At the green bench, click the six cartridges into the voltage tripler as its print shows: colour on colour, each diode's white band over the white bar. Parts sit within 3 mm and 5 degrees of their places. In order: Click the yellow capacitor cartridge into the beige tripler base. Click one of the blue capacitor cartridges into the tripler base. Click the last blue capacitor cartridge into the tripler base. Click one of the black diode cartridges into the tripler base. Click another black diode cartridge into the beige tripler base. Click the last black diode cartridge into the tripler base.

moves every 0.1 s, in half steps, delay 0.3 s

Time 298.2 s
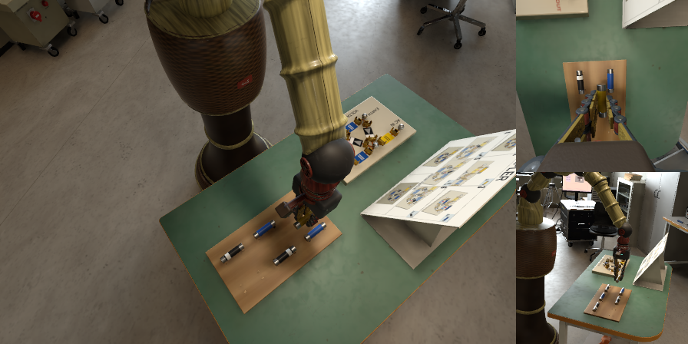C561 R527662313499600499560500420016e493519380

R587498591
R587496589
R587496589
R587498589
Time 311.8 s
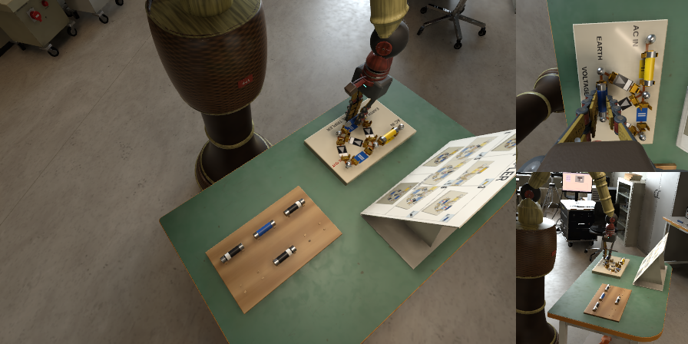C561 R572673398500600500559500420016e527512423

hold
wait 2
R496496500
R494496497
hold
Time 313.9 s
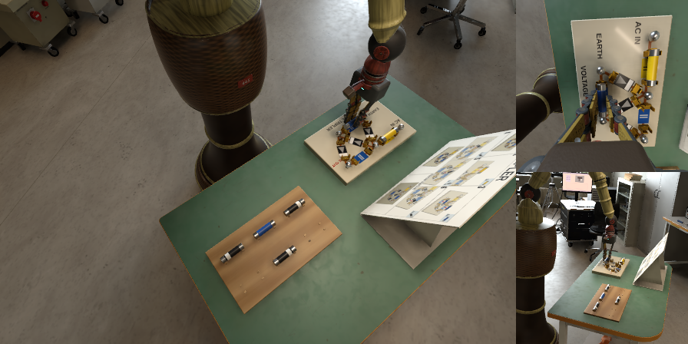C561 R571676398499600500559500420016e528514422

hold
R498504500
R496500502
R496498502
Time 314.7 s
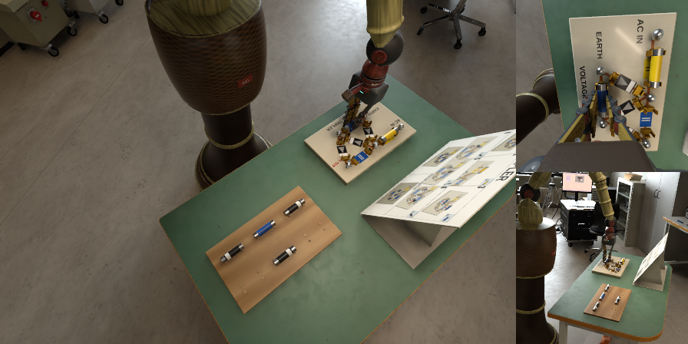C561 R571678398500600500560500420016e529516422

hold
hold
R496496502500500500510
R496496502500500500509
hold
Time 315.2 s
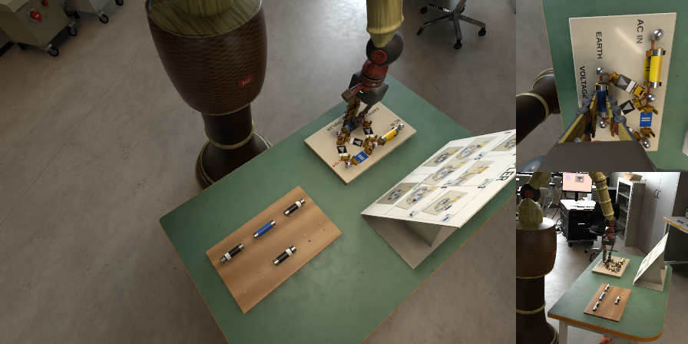C561 R571678398500600500560500420016e529516422

hold
R498496500
hold
R498492500500500500508
R498478500
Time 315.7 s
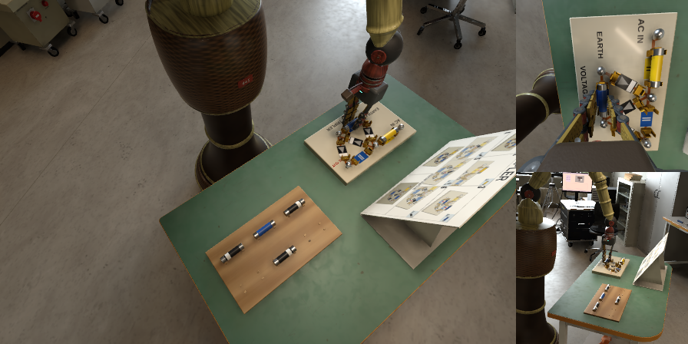C561 R571678398500600500560500420026e529516422

R493462491
R477448473
R455446449
R435458427
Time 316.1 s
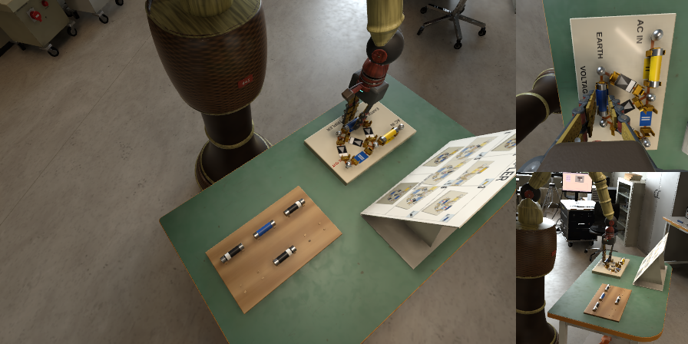C561 R571677398500600500560500420026e528515422

R423474412
R417486405
R417492405
R419496405
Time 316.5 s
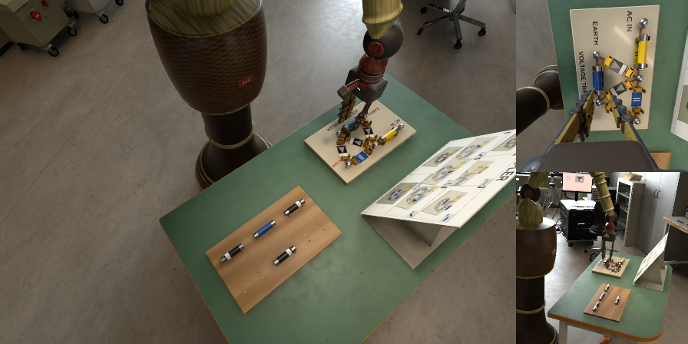C561 R564668389500600500560500420034e520507418

R419496407
R417498405
R417498405
R418498403
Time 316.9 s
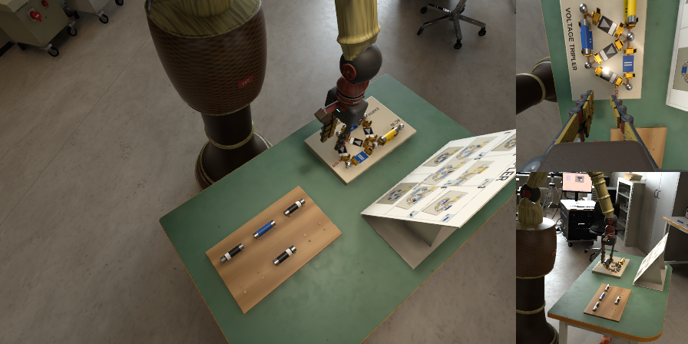C561 R547666369500600501560500420034e510506407

R418496403498498502500
R417498405
R417500405
R417502405
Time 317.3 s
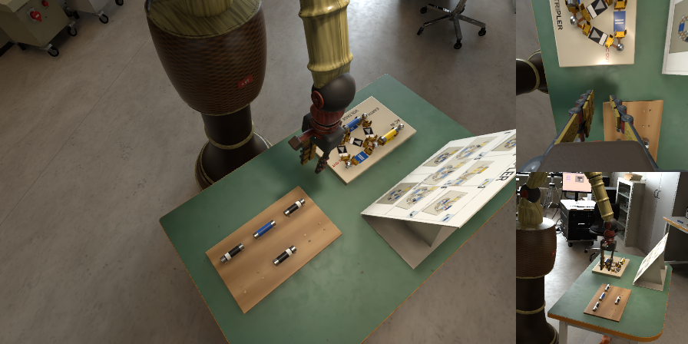C561 R531666350500600501560500420034e499508396

R421506407
R425514412
R434522423
R446532438
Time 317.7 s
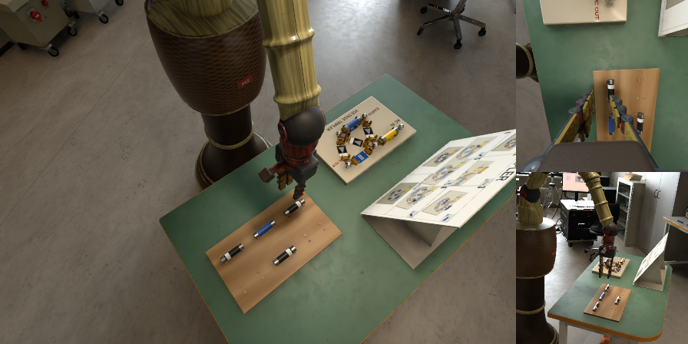C561 R514666330500600501560501420034e489512386

R464534456
R480534478
R493526491
R498514500
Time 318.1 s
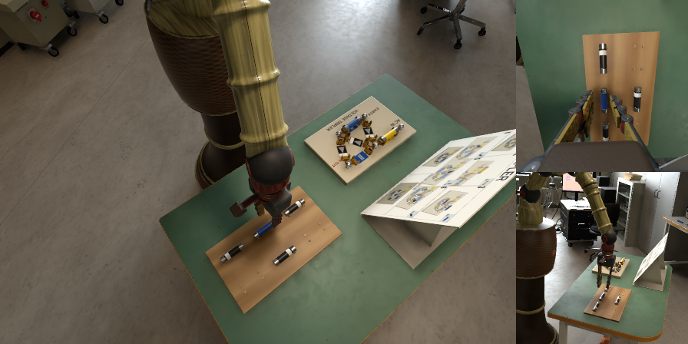C561 R501671313500600501560501420034e481520377

R500504502498500500500
hold
hold
hold
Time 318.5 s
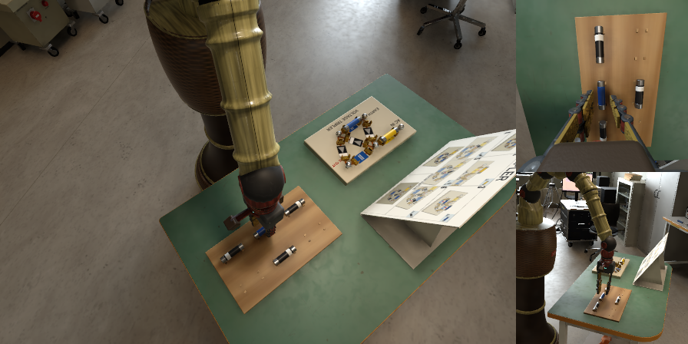C561 R498677310500600501560501420034e480526374

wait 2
R504496504
R503496506
hold
R502496504
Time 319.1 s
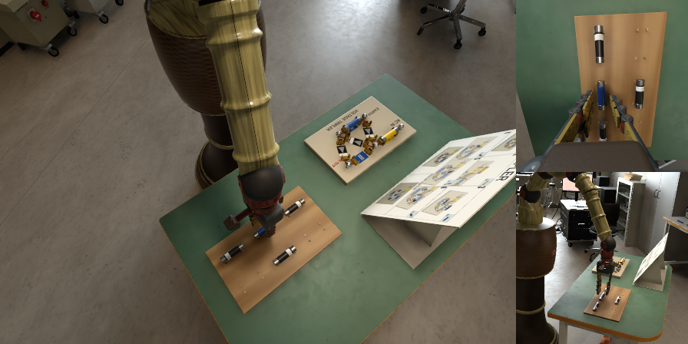C561 R498677310500600500560500420034e480526374

hold
hold
hold
hold
hold
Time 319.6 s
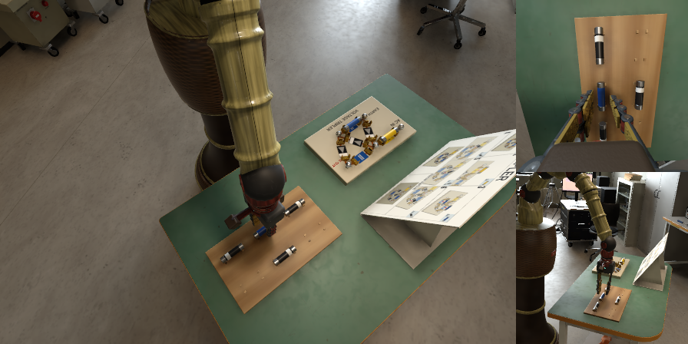C561 R498677310500600500560500420034e480526374

R498506502
R498516504
R498524504
R498524502500502500466
R498520504
R500512504
R502504502
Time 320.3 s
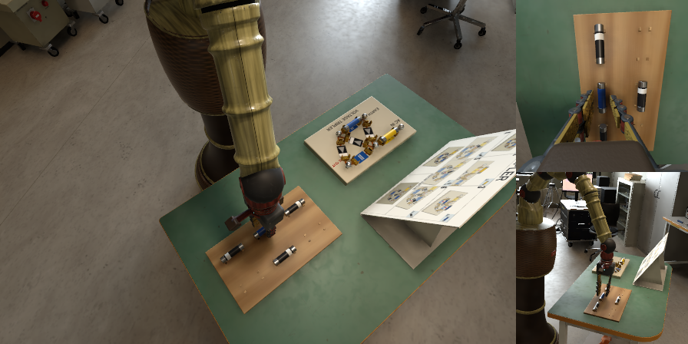C561 R498680310500600500560500420034e480528373

hold
hold
hold
R500480502
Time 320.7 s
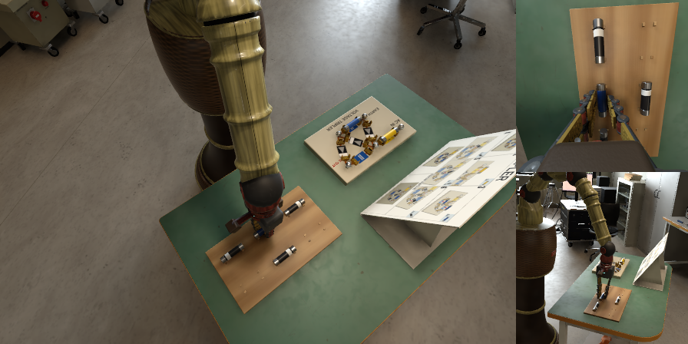C561 R498684310500600501560501420019e480531372

R502460504
R513432513
R529418529
R560420546
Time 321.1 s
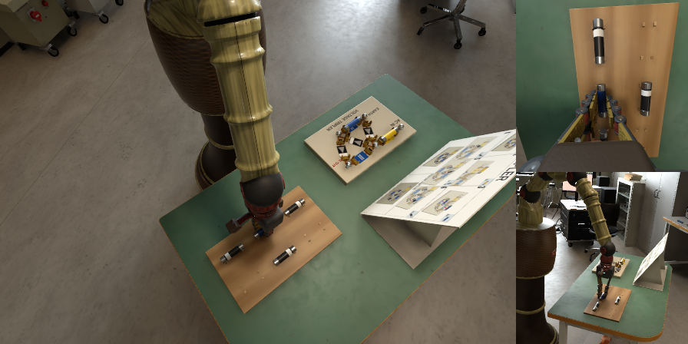C561 R498683310500600501560501420017e480531372

R584436565500500500500
R599460577
R604476579
R604488581
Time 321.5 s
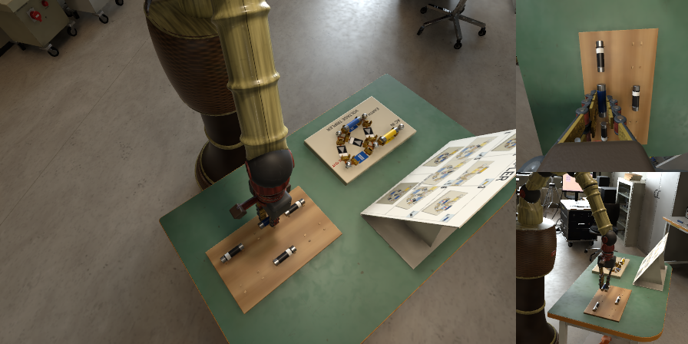C561 R504669315500600500560500420016e483519379

R604494581
R604498583
R604496581
R604496581
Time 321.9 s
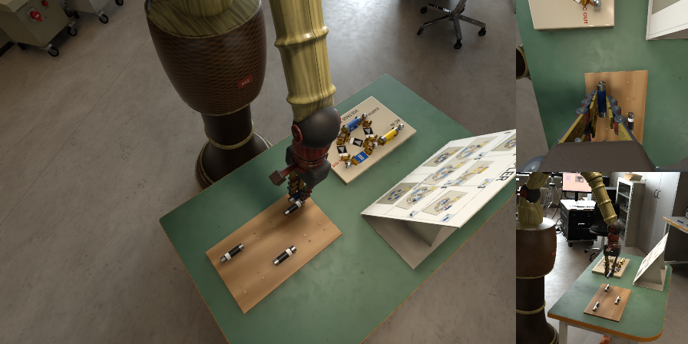C561 R525664331499600499560500420016e494512389

R604498579
R601502577
R595506572
R584510565
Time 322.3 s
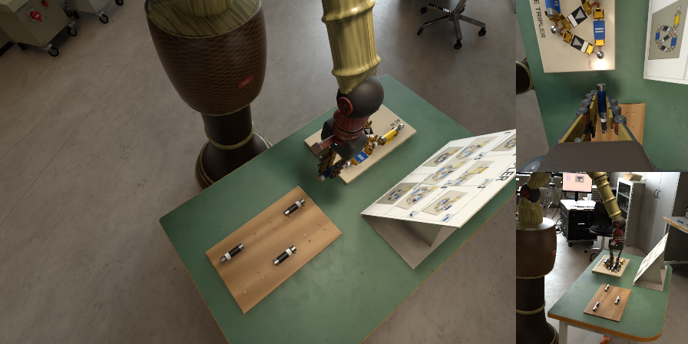C561 R546663347499600499560500420016e507511398

R573514556
R554522544
R535530530
R517528514
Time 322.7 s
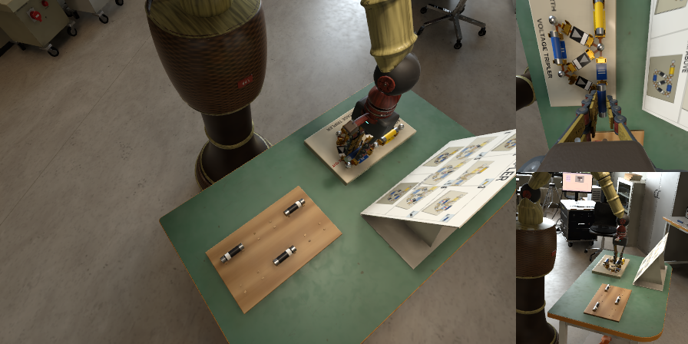C561 R566665362499600499560500420016e518513406

R504522504
R498512500
hold
hold
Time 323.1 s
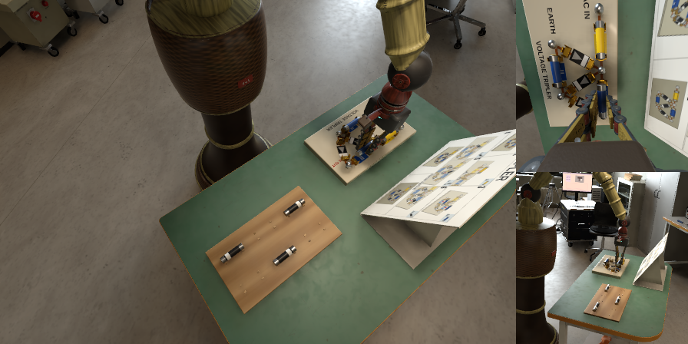C561 R575670369499600500560500420016e525518409

hold
hold
R496498500
R494496497
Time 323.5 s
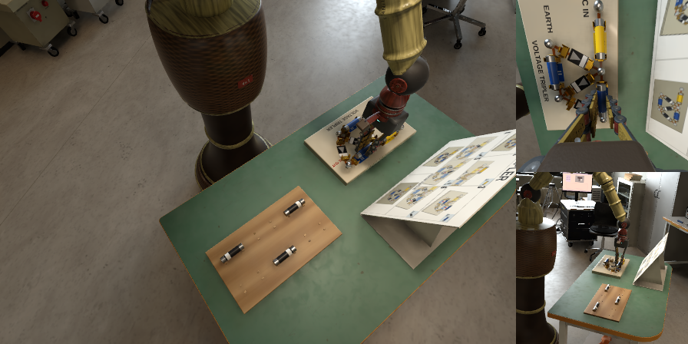C561 R575673369500600500560500420016e525519408

R494496497
hold
hold
hold
hold
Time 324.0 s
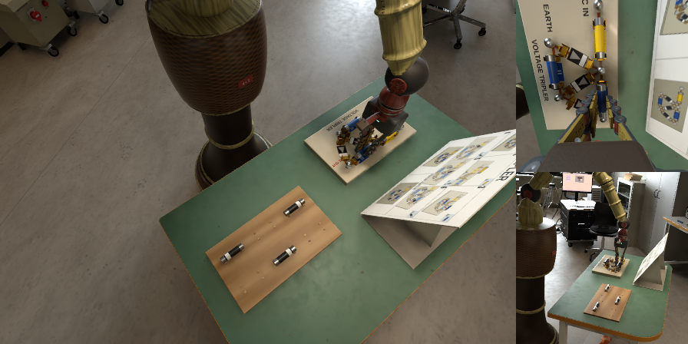C561 R575673368500600500560500420016e525519408

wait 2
R496500500
R496506500
R498508500
R498508500
R498510500
R496514502
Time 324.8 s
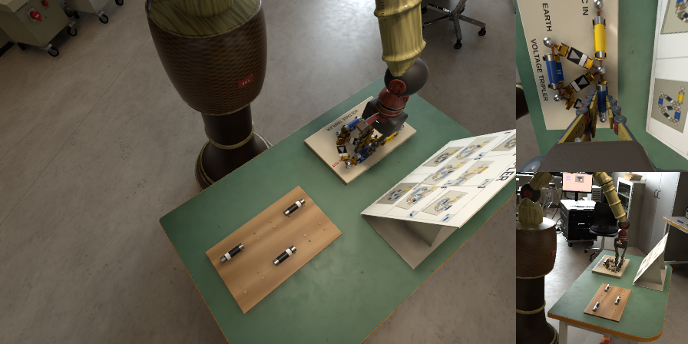C561 R574674368500600500560500420016e525520408

R496518502
R496520500
R496520500
hold
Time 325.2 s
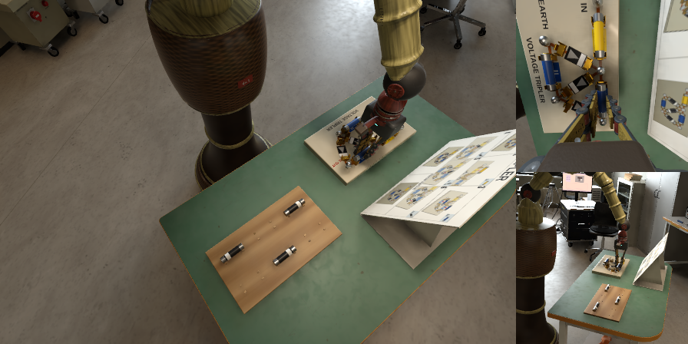C561 R575677368500600500560500420016e526522407

R496504502
R496500502
R496498502
hold
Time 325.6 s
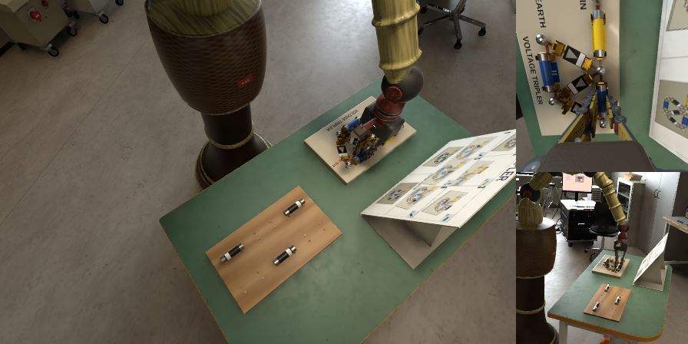C561 R575678368500600500559500420016e527524406

R496498502498500500500
hold
hold
R498498500500500500510
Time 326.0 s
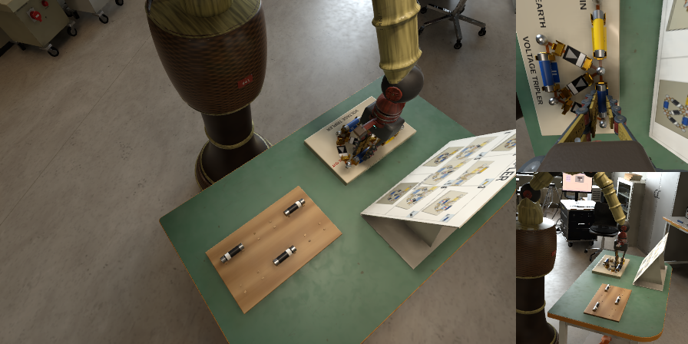C561 R575678368500600500559500420016e526523407

R496498500500500500509
hold
hold
hold
R498496502
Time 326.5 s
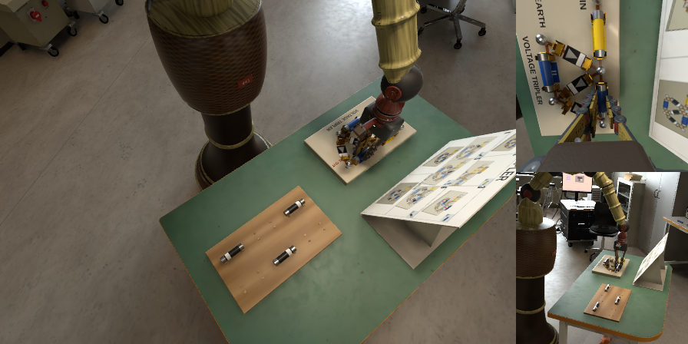C561 R575678368501600499559499420016e526523407

R498492502500500500508
R498480502
R494464497
R474448481
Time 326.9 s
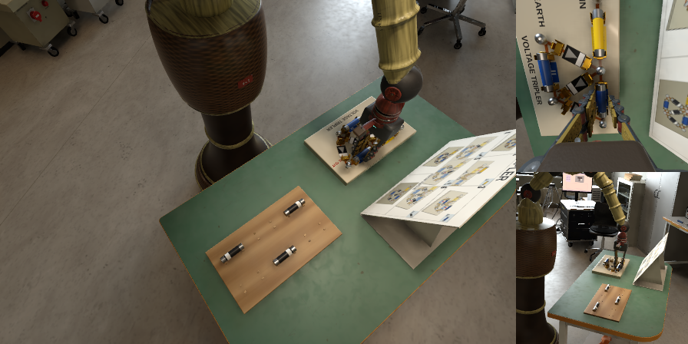C561 R574679368500600499559499420026e526523407

R446442462
R418452441
R399470427
R392486420
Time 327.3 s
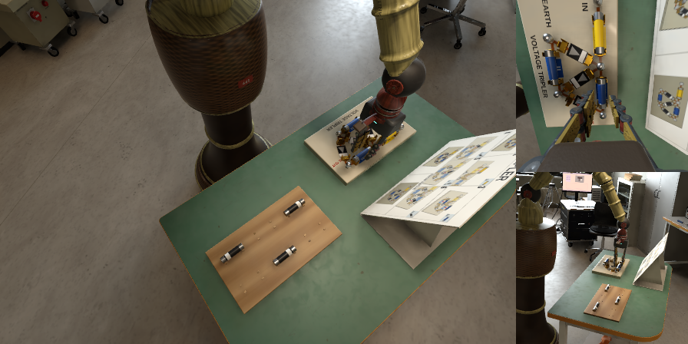C561 R572671366500600499559499420034e524519407

R392492420
R391498422
R391502422
R397510425500500504500
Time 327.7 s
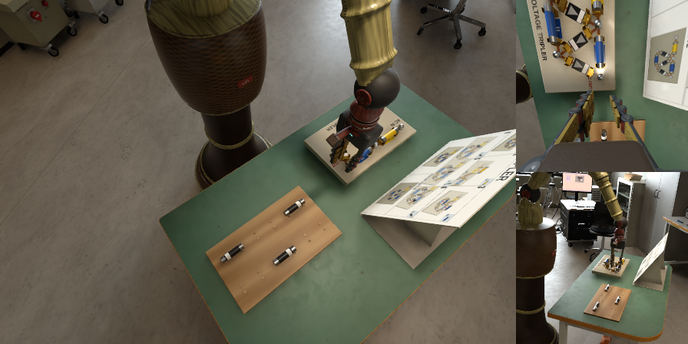C561 R552666351501600500559499420034e511513400

R404518432
R421530444500498502500
R440536458
R462536474
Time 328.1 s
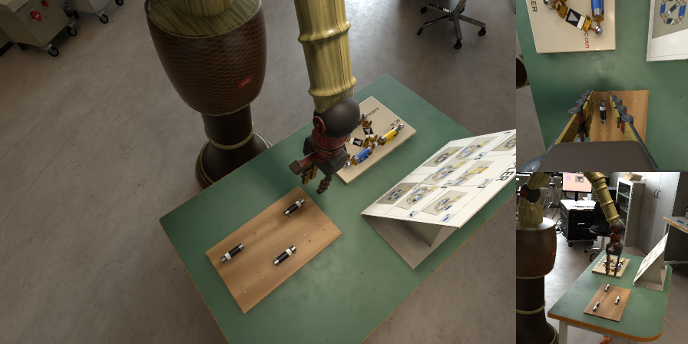C561 R533667337501600500559500420034e499514391

R481530490
R494520499
R500508502
hold
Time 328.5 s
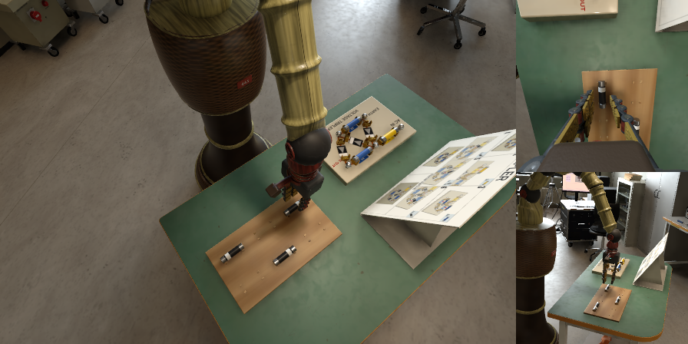C561 R520674327500600501560501420034e493520383

hold
hold
hold
hold
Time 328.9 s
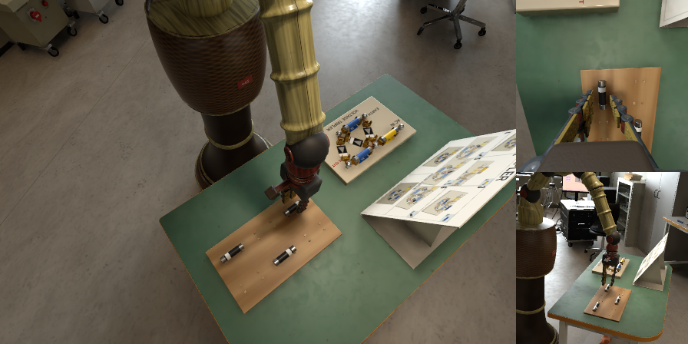C561 R519677327500600500560500420034e493522382

hold
R502498504
hold
hold
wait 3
